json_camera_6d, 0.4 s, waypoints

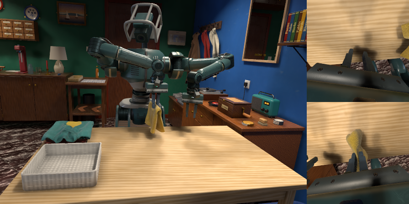R 10 20 1047, -5 97 24, -97 1 -25, 9. L 206 73 1111, -5 97 24, -98 -9 16, 29. Base. Camera 1229, 5 -97 -23
{"right": {"position": [0.010, 0.020, 1.047], "rotation": [0.248, 0.242, -0.938, -0.967, 0.009, -0.253], "gripper": 0.009}, "left": {"position": [0.206, 0.073, 1.111], "rotation": [-0.178, 0.227, -0.957, -0.983, -0.091, 0.161], "gripper": 0.029}, "base": [0.000, 0.000, 0.000]}

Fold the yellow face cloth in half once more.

{"right": {"position": [0.008, 0.025, 1.047], "rotation": [0.248, 0.242, -0.938, -0.969, 0.053, -0.242], "gripper": 0.004}, "left": {"position": [0.206, 0.073, 1.111], "rotation": [-0.183, 0.227, -0.956, -0.982, -0.092, 0.166], "gripper": 0.029}, "base": [0.000, 0.000, 0.000]}
